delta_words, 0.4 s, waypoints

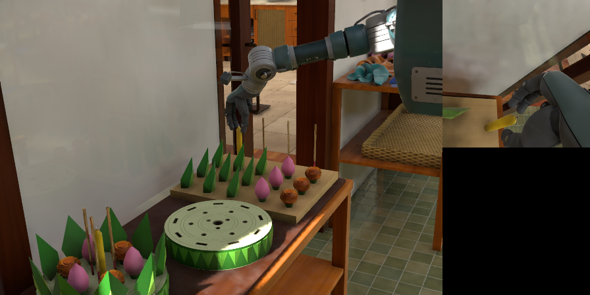R 31 472 1490, 1 100 0, -50 0 86, 31, tips 15 24 124, 24 70 125, 6 70 125, -10 40 66, -21 39 59. Base. Camera 601, -1 34 94, 100 4 0

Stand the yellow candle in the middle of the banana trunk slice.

R down 21 tipaway 0 open 1t500500500i500500500m500500500r500500500l500500500 B500500500
